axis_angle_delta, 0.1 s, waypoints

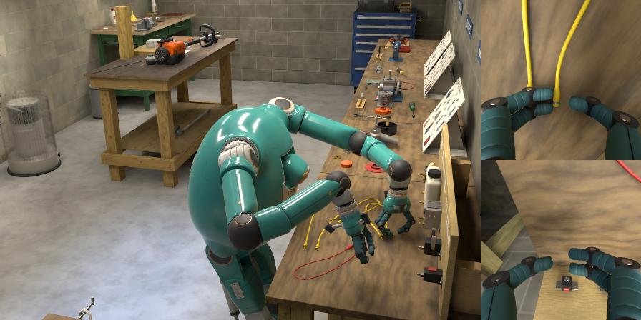R 438 -346 104, 41 -10 -90, 2 99 -10, 21, tips 0 -20 129, 12 18 130, -12 18 130. L 498 -21 10, -1 1 -100, 90 44 0, 21, tips 0 20 129, 12 -18 130, -12 -18 130. Base. Camera 520 -1679 954, -30 88 -38, 95 31 -3

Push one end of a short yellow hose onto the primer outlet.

right position: 0.0 0.0 0.0; gripper: 2.1; thumb: 0.0 0.0 0.0; index: 0.0 0.0 0.0; middle: 0.0 0.0 0.0
left position: -0.2 -0.7 -1.5; rotation: -0.20 -0.27 -0.94 0.9; gripper: 2.1; thumb: 0.0 0.0 0.1; index: 0.0 0.0 0.0; middle: 0.0 0.0 0.0
base: 0.0 0.0 0.0
